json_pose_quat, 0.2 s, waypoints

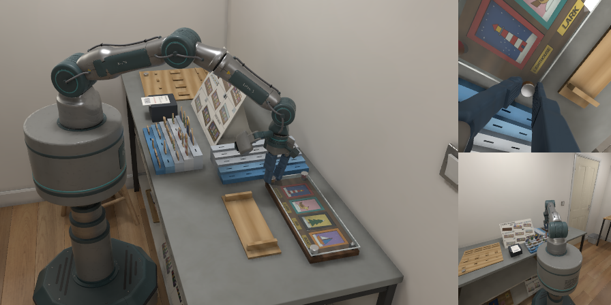R 667 -287 45, -13 -6 -99, -90 -42 15, 24. Base. Camera 314 -1613 974, 14 84 -52, 99 -14 3
{"arm": {"position": [0.667, -0.287, 0.045], "rotation": [0.061, 0.841, -0.536, -0.041], "gripper": 0.024}, "base": [0.000, 0.000, 0.000]}

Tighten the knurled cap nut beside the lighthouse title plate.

{"arm": {"position": [0.666, -0.281, 0.043], "rotation": [0.048, 0.674, -0.735, -0.058], "gripper": 0.000}}
